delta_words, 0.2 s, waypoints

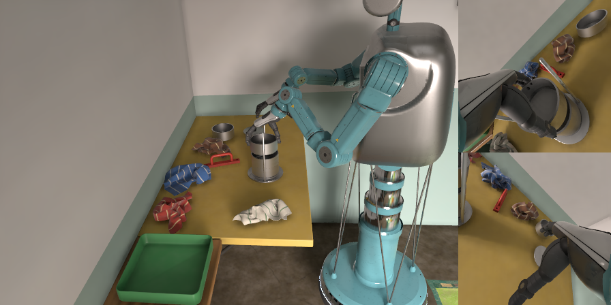R 153 728 1611, 1 100 0, -98 1 21, 96, tips 16 -32 110, 21 126 110, 4 126 112. L 85 714 1360, 0 100 0, 99 0 -11, 96, tips 16 11 123, 21 -111 121, 4 -109 125. Base. Camera 865, -4 48 87, 100 8 0

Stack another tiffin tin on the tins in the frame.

R right 0t500501501i500500500m500500500 L down 1 tipaway 1 tipleft 1 close 4t497487502i500518505m501518502
